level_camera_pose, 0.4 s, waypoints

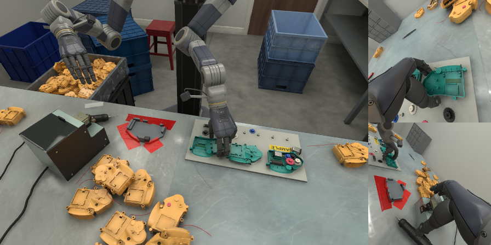R -327 418 639, 19 94 -29, 51 -34 -79, 96, tips 15 -12 123, 21 106 124, 4 106 125, -13 107 122, -28 104 102. L 114 587 476, 1 100 0, -30 0 96, 65, tips 15 -6 124, 24 -86 125, 7 -87 125, -10 -41 66, -22 -39 60. Base. Camera 611, 0 71 70, 100 0 0
R418604410519594471551466421096t500500500i500500500m500500500r500500500l500500500 L528647369501600500470500596065t500500500i500500500m500500500r500500500l500500500 B500500500

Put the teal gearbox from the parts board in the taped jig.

L528647369501600500470500596052t500493500i500507500m500507500l500500501
